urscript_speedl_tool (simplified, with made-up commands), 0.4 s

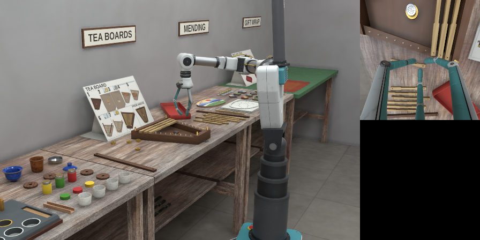R 32 599 2355, 0 100 0, -52 0 85, 27, tips 0 -19 199, 17 10 199, -17 11 199. Base. Camera 687, 0 26 97, 100 -1 0

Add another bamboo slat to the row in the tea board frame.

speedl(in_tool([-0.228, 0.068, -0.001, 0.00, 0.02, 0.71]), a=5)
rq_move(216)
set_thumb([0.000, 0.000, 0.000])
set_index([0.000, 0.000, 0.000])
set_middle([0.000, 0.000, 0.000])
set_base([0.000, 0.000, 0.000])
